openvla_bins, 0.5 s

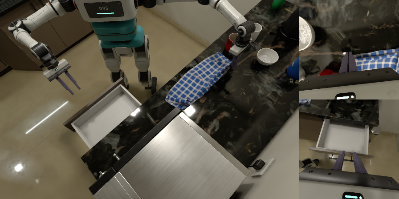R -418 -55 1045, 42 70 58, -73 64 -24, 34. L 509 -212 1123, 16 51 85, -73 64 -25, 2. Camera 1900, -9 -44 -89

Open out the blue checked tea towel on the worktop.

128 128 128 128 128 128 67 131 135 138 128 128 128 44
